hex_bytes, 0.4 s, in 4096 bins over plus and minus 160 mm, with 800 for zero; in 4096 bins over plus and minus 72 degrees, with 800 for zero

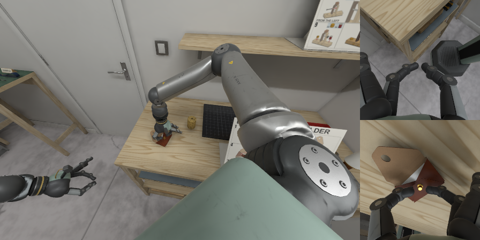R -94 611 421, 1 100 -1, 87 0 50, 22, tips 0 -20 129, 23 102 129, 0 19 131, -23 102 129. L -394 582 165, 55 77 31, 48 1 -88, 5, tips 0 12 145, 23 -102 129, 0 -10 146, -23 -103 129. Base. Head -35 47. Camera 630, 0 73 68, 100 0 0

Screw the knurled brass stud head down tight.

80C8088037F28023C0D32800800800800800800800800800800800800800800800800800800F61800800800800800800800800800800800800800800800800800
